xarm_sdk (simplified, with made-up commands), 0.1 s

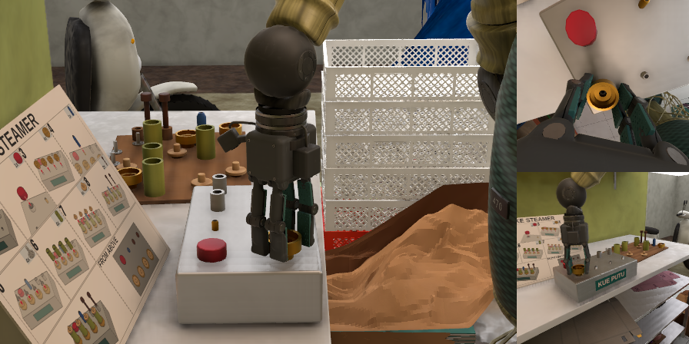R 549 116 109, 0 1 -100, -74 -67 0, 45. Camera 732 1112 581, -14 -92 -35, -99 16 -2
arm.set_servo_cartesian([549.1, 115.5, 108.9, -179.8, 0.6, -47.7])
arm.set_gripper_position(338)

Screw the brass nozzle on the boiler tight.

arm.set_servo_cartesian([548.9, 114.5, 107.8, -180.4, -0.2, -63.8])
arm.set_gripper_position(264)
